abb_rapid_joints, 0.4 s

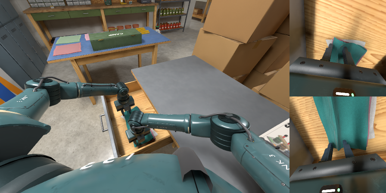R joints 65 -11 -108 72 -112 71 47, 332 135 682, 1 1 -100, 70 -71 0, 32. L joints 63 45 -93 81 74 -66 -96, 476 274 685, 0 -1 -100, 70 -71 0, 32. Torso joints 352. Base. Head 18 46. Camera 106 25 1281, 66 22 -72, 31 -95 0
T_ROB_R: MoveAbsJ [64.5,-11.4,-108.0,72.4,-111.6,71.1,46.6], vmax, fine, tool0;
T_ROB_R: g_MoveTo 32.3;
T_ROB_L: MoveAbsJ [63.0,45.4,-92.7,81.3,73.8,-65.7,-95.5], vmax, fine, tool0;
T_ROB_L: g_MoveTo 32.3;
Set_torso [351.8];
Set_base [0.0,0.0,0.0];
Set_head [18.3,45.8];

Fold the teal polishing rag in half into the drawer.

T_ROB_R: MoveAbsJ [64.8,-11.4,-107.8,72.8,-111.4,71.5,46.9], vmax, fine, tool0;
T_ROB_L: MoveAbsJ [63.3,45.5,-92.8,81.9,73.5,-66.4,-95.0], vmax, fine, tool0;
Set_base [0.0,-0.1,0.0];
